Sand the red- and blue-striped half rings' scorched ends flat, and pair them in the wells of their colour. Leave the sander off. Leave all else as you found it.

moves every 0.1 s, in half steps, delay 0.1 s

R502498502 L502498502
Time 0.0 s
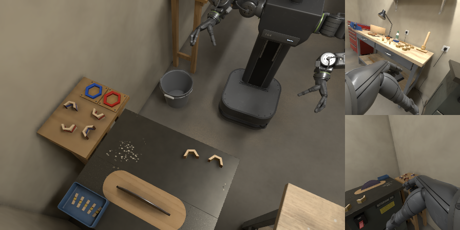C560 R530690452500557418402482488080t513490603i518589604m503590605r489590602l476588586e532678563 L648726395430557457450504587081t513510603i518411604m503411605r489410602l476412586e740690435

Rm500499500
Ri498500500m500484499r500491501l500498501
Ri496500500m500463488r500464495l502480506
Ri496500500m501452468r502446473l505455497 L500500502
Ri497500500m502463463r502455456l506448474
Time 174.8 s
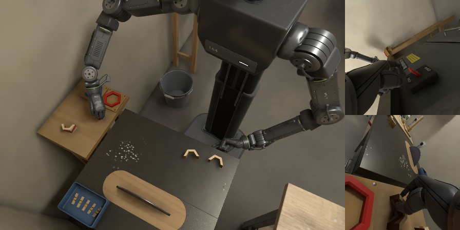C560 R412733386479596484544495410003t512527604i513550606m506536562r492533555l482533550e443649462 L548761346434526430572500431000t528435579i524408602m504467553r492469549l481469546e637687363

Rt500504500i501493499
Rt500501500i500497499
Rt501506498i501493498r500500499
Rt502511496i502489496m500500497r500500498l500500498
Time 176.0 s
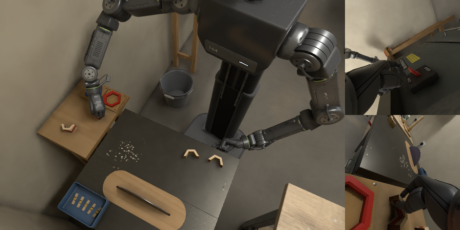C560 R412733386479596484544495410000t512529604i514546606m506537556r492533551l482533546e443649462 L548761346434526430572500431000t528435579i524408602m504467553r492469549l481469546e637687363

R502470498
R498458480500510500500t502513496m500501498r500501498l500501499
R494460450500526500500
R488470421500540500500
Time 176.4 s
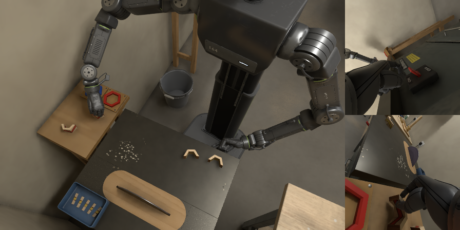C560 R411729385479597485542495409000t512529604i514546606m506537553r492534549l482534544e442647462 L548761346434526430572500431000t528435579i524408602m504467553r492469549l481469546e637687363

R482482397500550500500
R481490385500556500500
R479494381498558500500r500501499l500501499
R481494381498558502500
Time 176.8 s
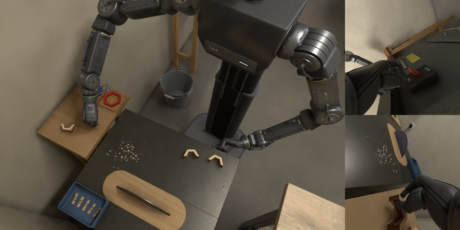C560 R408727369476597493515496401000t512529604i514546606m506538553r492534548l482534544e439647454 L548761346434526430573500431000t528435579i524408602m504467553r492469549l481469546e637687363

R483494385498558502500
R494496394498560502500
R511496411498560502500r499501500e520552424
R535498431498562502500e523548440
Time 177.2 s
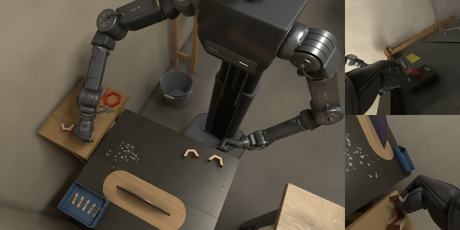C560 R405727351475597500483496402000t512529604i514546606m506538553r492535547l482535543e439652439 L548761346434526430573500431000t528435579i524408602m504467553r492469549l481469546e637687363

R554498450500562504500e526548452
R569498465500562502500
R578496472498560502500
R580498476498560502500
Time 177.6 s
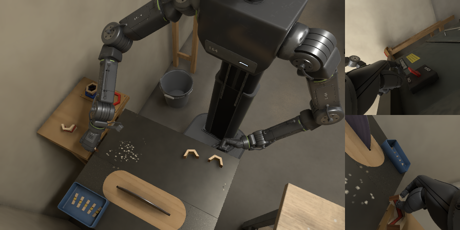C560 R414727342476597509451496413000t512529604i514546606m506538553r491536547l482535543e443660431 L548761346434526430572500431000t528435579i524408602m504467553r492469549l481469546e637687363

R582500476500560502500
R579508478500556502500
R573520480500550500500
R555532488500538500500
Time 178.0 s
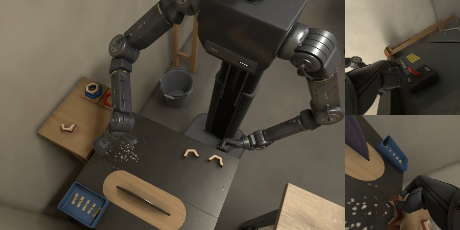C560 R427727338479596516425495434000t512529604i514546606m506538553r491536547l482535543e449668422 L548761346434526430573500431000t528435579i524408602m504467553r492469549l481469546e637687363

R534538493
R514532499
R504522502
hold
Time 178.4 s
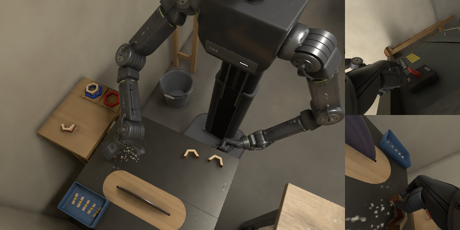C560 R432733337481596518417495444000t512529604i514546606m506538553r491536547l482535543e455673416 L548761346434526430572500431000t528435579i524408602m504467553r492469549l481469546e637687363

R502502502
hold
hold
hold
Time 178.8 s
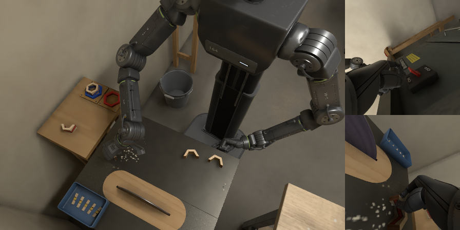C560 R432734337481596519417495444000t512529604i514546606m506538553r491536547l482535543e455673416 L548761346434526430572500431000t528435579i524408602m504467553r492469549l481469546e637687363

hold
R500500502
R498500502
hold
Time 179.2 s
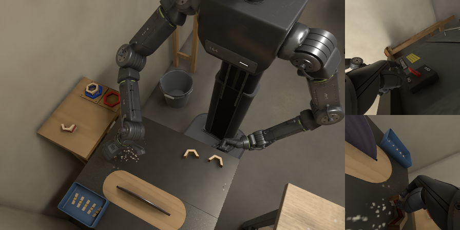C560 R432734337481596518417495444000t512529604i514546606m506538553r491536547l482535543e455673416 L548761346434526430572500431000t528435579i524408602m504467553r492469549l481469546e637687363

hold
hold
hold
hold
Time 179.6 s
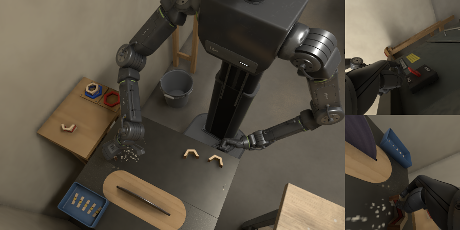C560 R432734337481596518417495444000t512529604i514546606m506538553r491536547l482535543e455673416 L548761346434526430572500431000t528435579i524408602m504467553r492469549l481469546e637687363

hold
Rt501507498i501493498
Rt500501500i500499500
Rt500499500i500501500
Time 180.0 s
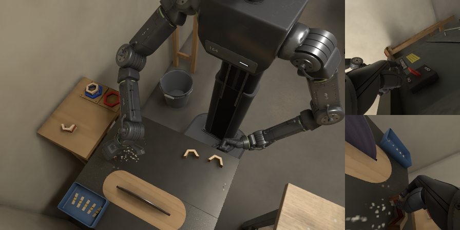C560 R432734337481596519417495444000t512529604i513546606m506538553r491536547l482535543e455673416 L548761346434526430572500431000t528435579i524408602m504467553r492469549l481469546e637687363

Rt500498500i500501500
Rt500498500i500502500
Rt500498500i499503500
Rt500494500i499508499m500500502r500499502l500500501
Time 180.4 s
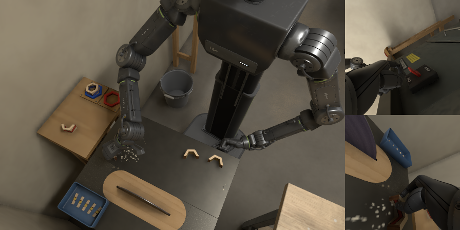C560 R432734337481596519417495444003t512527605i513548606m506538553r491536547l482535543e455673416 L548761346434526430572500431000t528435579i524408602m504467553r492469549l481469546e637687363

Rt500496500i499507499m500499506r500499503l500499503
Rt501499500m500500505l501497504
Ri500502500m500498505r500499505l501498504
Rm500499503l500500503
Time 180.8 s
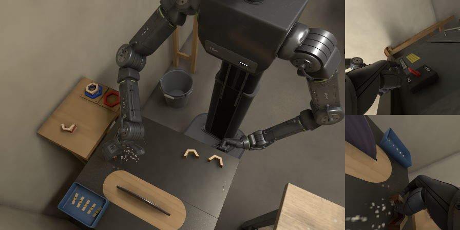C560 R432734337481596519417495444010t512523605i513555605m506537557r491534550l482533546e455673416 L548761346434526430572500431000t528435579i524408602m504467553r492469549l481469546e637687363

Rm499500504r500500504l500500502
R502498502r500500502
Rm500500502r500500502l501500501
Rm500500501l501500501
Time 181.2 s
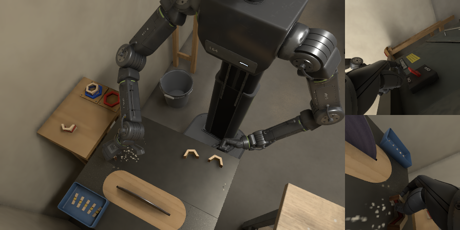C560 R432734337481596519417495444009t513524605i513555605m505537561r491534554l482533549e455673416 L548761346434526430572500431000t528435579i524408602m504467553r492469549l481469546e637687363

hold
Rl500500501
R500486502
R498464500
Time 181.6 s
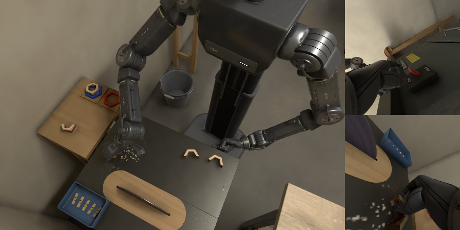C560 R432734337481596519417495444009t513524605i513555605m505536562r491534556l482533550e455673416 L548761346434526430572500431000t528435579i524408602m504467553r492469549l481469546e637687363

R485450491494488494500
R466450479483470487500e464464527
R449462466476454478500
R438474457472444472500
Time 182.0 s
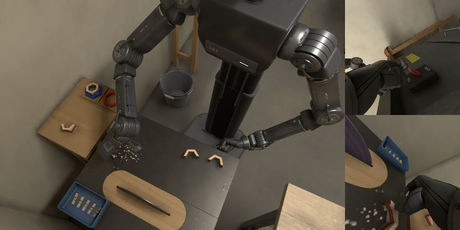C560 R429727335484598512423495437009t513524605i513555605m505536562r491534556l482533550e452671418 L548761346434526430572500431000t528435579i524408602m504467553r492469549l481469546e637687363

R439482459471442468500
R443484464471440464500
R457486483473442462500
R472484506475442462500
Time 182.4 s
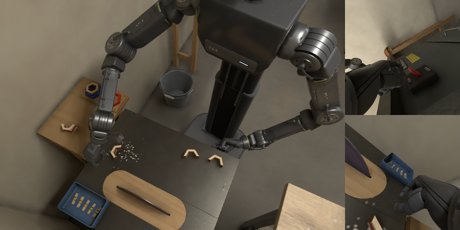C560 R420725328502600496447498415009t513524605i513555605m505536562r491534556l482533550e447664421 L548761346434526430572500431000t528435579i524408602m504467553r492469549l481469546e637687363

R497484534479444461500
R519486561483444461500
R536488575487444459500
R546490583491444459500
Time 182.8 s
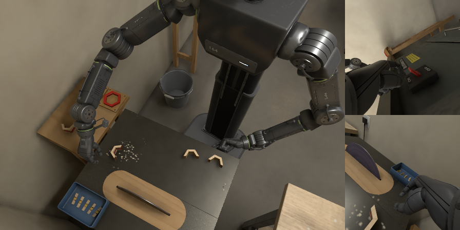C560 R421723333526596490475497403009t513524605i513555605m505536562r491534556l482533550e444661423 L548761346434526430572500431000t528435579i524408602m504467553r492469549l481469546e637687363

R546490575493448462500
R539492563495456466500
R529494544498468476500
R518496527
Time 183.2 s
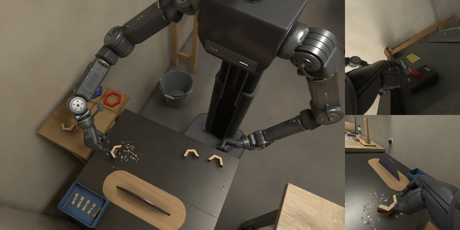C560 R428721345546589497502495400009t513524605i513555605m505536562r491534556l482533550e445663427 L548761346434526430572500431000t528435579i524408602m504467553r492469549l481469546e637687363

hold
hold
hold
hold
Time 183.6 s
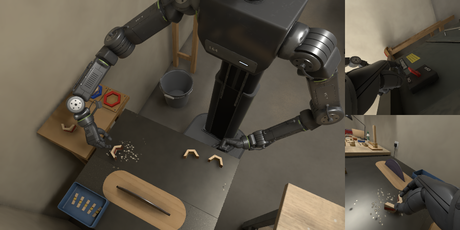C560 R429721347550587499507495400009t513524605i513555605m505536562r491534556l482533550e445663427 L548761346434526430572500431000t528435579i524408602m504467553r492469549l481469546e637687363

hold
hold
hold
R512514501
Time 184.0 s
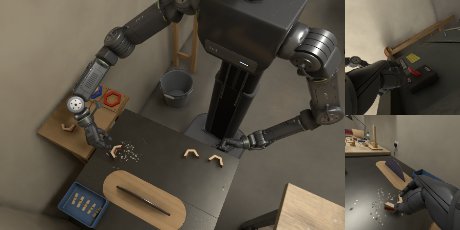C560 R430721347550587499507495400009t513524605i513555605m505536562r491534556l482533550e445663427 L548761346434526430572500431000t528435579i524408602m504467553r492469549l481469546e637687363

R522530500
R528548502
R524554502500498500500
R518554503
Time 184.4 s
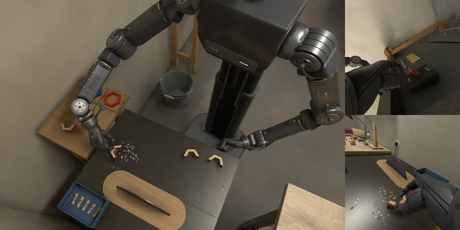C560 R432726347550587499507495400009t513524605i513555605m505536562r491534556l482533550e446665427 L548761346434526430572500431000t528435579i524408602m504467553r492469549l481469546e637687363

R510546501
R504530500
hold
hold
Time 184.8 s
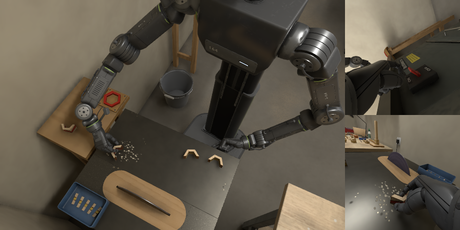C560 R434734347550586500508495400009t513524605i513555605m505536562r491534556l482533550e449668423 L548761346434526430572500431000t528435579i524408602m504467553r492469549l481469546e637687363

R502498502
hold
hold
hold
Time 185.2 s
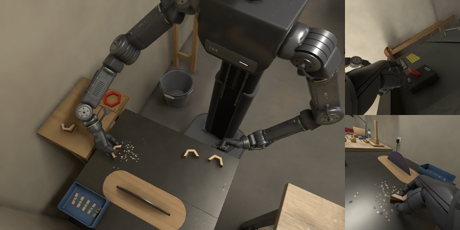C560 R434734347550587500508495400009t513524605i513555605m505536562r491534556l482533550e450669423 L548761346434526430572500431000t528435579i524408602m504467553r492469549l481469546e637687363

hold
hold
hold
Rt500505500i500496500
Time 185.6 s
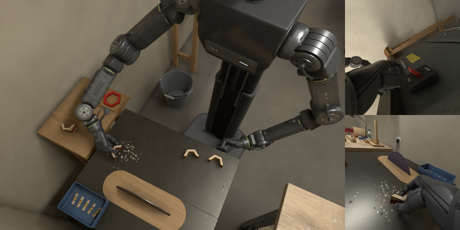C560 R434734347550587500508495400009t513524605i513555605m505536562r491534556l482533550e450669423 L548761346434526430572500431000t528435579i524408602m504467553r492469549l481469546e637687363

Rt500506500i500495500
Ri500495500
Rt500506500i501495500
Rt500505500i501495500
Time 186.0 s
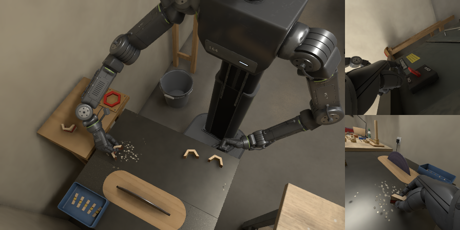C560 R434734347550587500508495400001t513530605i513551606m505536562r491534556l482533550e450669423 L548761346434526430572500431000t528435579i524408602m504467553r492469549l481469546e637687363

Ri501494500
Rt500504498i501495498
Rt500509496i501491496m500500498r500500498l500500498
Rt501513494i502488494m500500497l501500498
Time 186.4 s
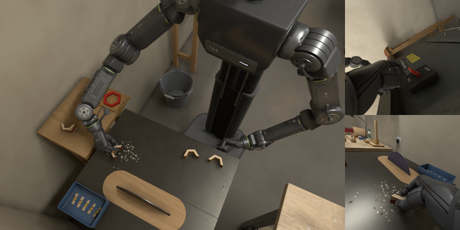C560 R434734347550587500508495400000t513531605i514548606m505536562r491534556l482533550e450668423 L548761346434526430572500431000t528435579i524408602m504467553r492469549l481469546e637687363

Rt501513495r500500497
Ri502489496m500500497l501501498
Rm500500497r500500498
Rr500500498l500500498
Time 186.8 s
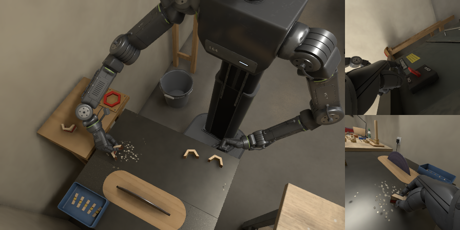C560 R434734347550587500508495400000t513532604i514548605m505537559r491534553l482533547e450669423 L548761346434526430572500431000t528435579i524408602m504467553r492469549l481469546e637687363

hold
Rm500500497r500500498l500500498
hold
Rt502512496r500500498l500501498
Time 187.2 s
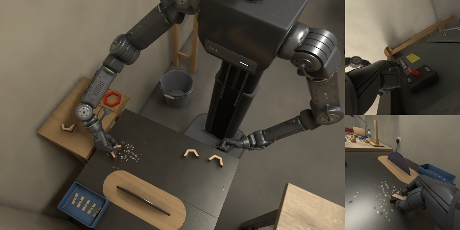C560 R434734347550587500508495400000t513532604i514548605m505537556r492534551l482533545e450669423 L548761346434526430572500431000t528435579i524408602m504467553r492469549l481469546e637687363

R502482500500502500500m500501498r500501498
R506464498500506500500
R515456487500522500500
R528462478500538500500e483488562
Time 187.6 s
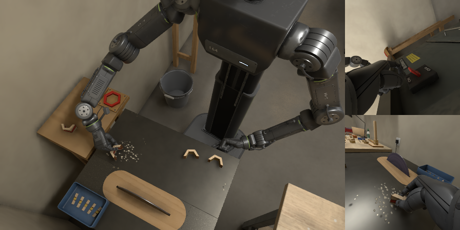C560 R434731346550587499506495400000t513532604i514548605m505538553r492534549l482534544e449668425 L548761346434526430572500431000t528435579i524408602m504467553r492469549l481469546e637687363

R540476469500552500500r500501499l500501499
R547486462500558500500
R549494460500562500500
R549496460498562498500
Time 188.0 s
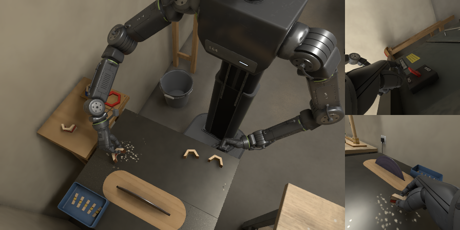C560 R440727341547587487478497402000t513532604i514548605m505538553r492535548l482535543e446666434 L548761346434526430572500431000t528435579i524408602m504467553r492469549l481469546e637687363

R551496460496560498500
R555496458496560498500
R555496456496560498500
R549494456496562500500
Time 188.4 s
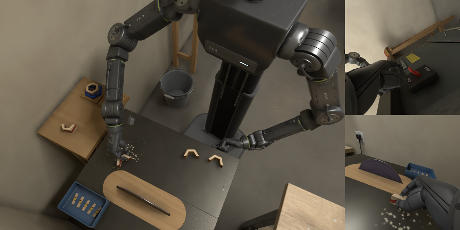C560 R448727333540587472447497415000t513532604i514548605m505538553r492535548l482535543e446666437 L548761346434526430572500431000t528435579i524408602m504467553r492469549l481469546e637687363

R543496457498564500500
R541496459498566502500
R543498459500566502500
R543500459500566502500e600568442
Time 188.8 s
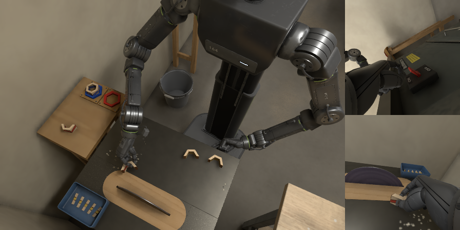C560 R455727325528587459422496438000t513532604i514548605m505538553r492535548l482535543e459680434 L548761346434526430573500431000t528435579i524408602m504467553r492469549l481469546e637687363

R545500458500566500500e599556432
R545500458500566500500e598542422
R545504454500564500500
R544508450502562502500
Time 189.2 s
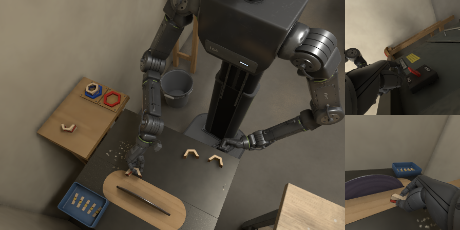C560 R461727318512586451405496470000t513532604i514548605m505538553r492535548l482535543e475690424 L548761346434526430573500431000t528435579i524408602m504467553r492469549l481469546e637687363

R532516443502554502500
R517526440502542502500
R502532446502526500500
R493532458
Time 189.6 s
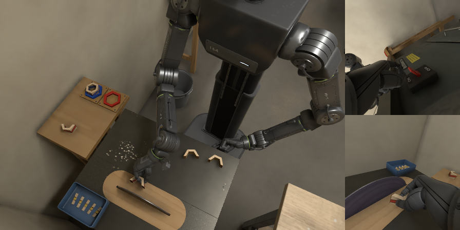C560 R466730308497587450400495498000t513532604i514548605m505538553r492535548l482535543e489692408 L549761346434526430573500431000t528435579i524408602m504467553r492469549l481469546e637687363

R490522475500504500500
hold
hold
hold
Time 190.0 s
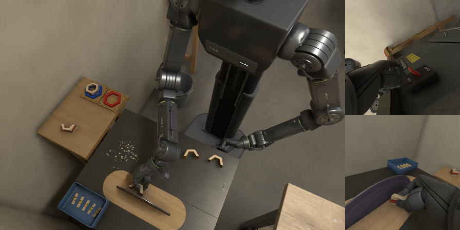C560 R464733303495587450400495502000t513532604i514548605m505538553r492535548l482535543e491689401 L548761346434526430572500431000t528435579i524408602m504467553r492469549l481469546e637687363

hold
hold
hold
Rt503511496r500501499
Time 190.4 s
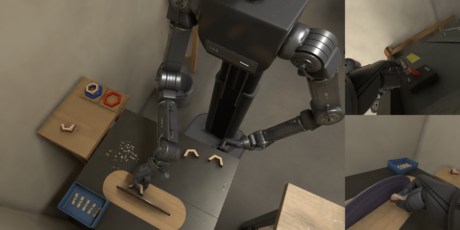C560 R464733303495587450400495502000t513532604i514548605m505538553r492535548l482535543e491689400 L548761346434526430572500431000t528435579i524408602m504467553r492469549l481469546e637687363

hold
R498500502500498500500t503513496i502487495
R496504502500492500500
R496506502500488500500t501513495
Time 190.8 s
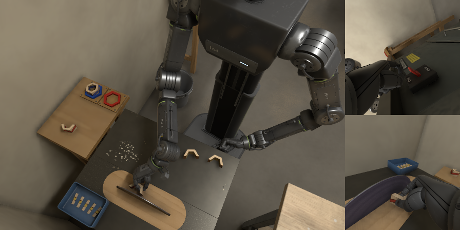C560 R464734303495587450400495501000t515532604i514548605m505538553r492536547l482535543e491689400 L548761346434526430572500431000t528435579i524408602m504467553r492469549l481469546e637687363

R496508502500486500500t501513495
R494506500500486500500
R494504500500486500500
R492502499500484500500
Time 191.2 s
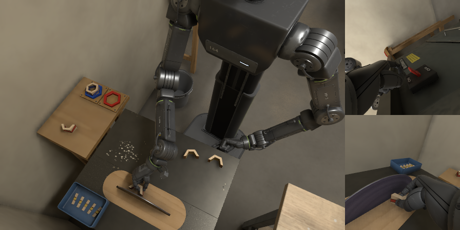C560 R464735303499587450400495493000t514532604i514548605m505538553r492536547l482535543e490689402 L549761346434526430572500431000t528435579i524408602m504467553r492469549l481469546e637687363

R494502498500486500500
R492502499500486500500
R494502498500486500500
hold
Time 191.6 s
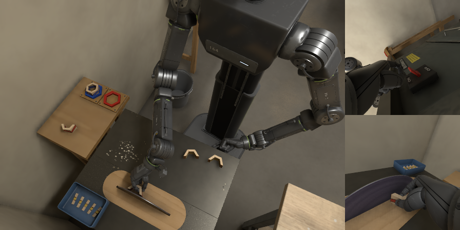C560 R463735303503587450401495485000t515532604i514548605m505538553r492536547l482535543e488689403 L548761346434526430572500431000t528435579i524408602m504467553r492469549l481469546e637687363

hold
hold
hold
R498502500
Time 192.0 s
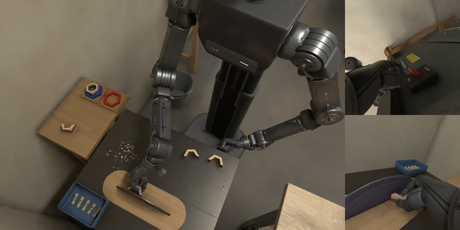C560 R463735302505587450402495482000t515532604i514548605m505538553r492536547l482535543e486689404 L548761346434526430572500431000t528435579i524408602m504467553r492469549l481469546e637687363

hold
R498502498
R498502498
R498502498
